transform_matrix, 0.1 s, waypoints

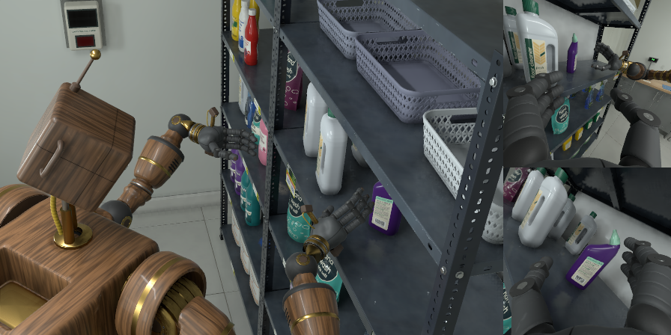R 603 -381 130, 98 -1 18, -13 -74 66, 109, tips 0 -64 145, 23 63 146, 0 63 146, -23 63 146. L 675 -21 126, -6 -100 1, -99 6 9, 73, tips 0 46 145, 23 -44 146, 0 -44 146, -23 -44 146. Camera -641 -838 1094, 72 43 -55, 53 -85 3
right matrix: -0.124 -0.129 0.984 0.603 0.673 -0.740 -0.012 -0.381 0.729 0.660 0.179 0.130; gripper: 0.109; thumb: 0.000 -0.064 0.145; index: 0.023 0.063 0.146; middle: 0.000 0.063 0.146; ring: -0.023 0.063 0.146
left matrix: 0.094 -0.994 -0.063 0.675 0.003 0.064 -0.998 -0.021 0.996 0.093 0.009 0.126; gripper: 0.073; thumb: 0.000 0.046 0.145; index: 0.023 -0.044 0.146; middle: 0.000 -0.044 0.146; ring: -0.023 -0.044 0.146

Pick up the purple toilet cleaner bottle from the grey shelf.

right matrix: -0.102 -0.156 0.983 0.616 0.475 -0.875 -0.089 -0.396 0.874 0.458 0.163 0.125; thumb: 0.000 -0.065 0.145
left matrix: 0.039 -0.996 -0.081 0.692 -0.005 0.081 -0.997 -0.072 0.999 0.040 -0.002 0.122; thumb: 0.000 0.046 0.144; index: 0.023 -0.044 0.147; middle: 0.000 -0.044 0.147; ring: -0.023 -0.044 0.147
